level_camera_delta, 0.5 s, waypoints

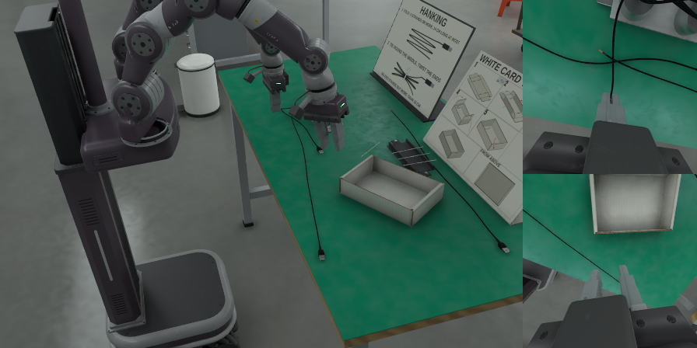R 124 648 1059, 18 98 -3, 80 -16 -58, 30. L -8 784 1530, 1 100 2, 30 2 -95, 2. Base. Camera 838, -4 56 82, 100 7 0

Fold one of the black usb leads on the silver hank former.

R501500500 L596470414490394487498 B500500500
